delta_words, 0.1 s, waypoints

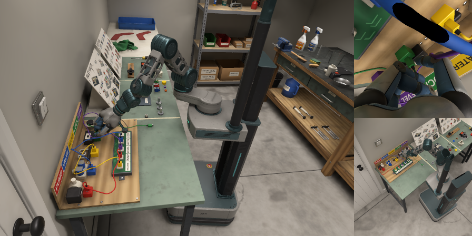R -348 767 882, -68 72 -13, -71 -69 -14, 0, tips 0 22 128, 20 0 157, 0 -19 96, -19 0 156. Base. Camera 834, 5 59 80, 100 -8 0

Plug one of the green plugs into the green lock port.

R right 8 up 9 away 2 open 1t500506494i500500501m500495503r499500501 B500500500
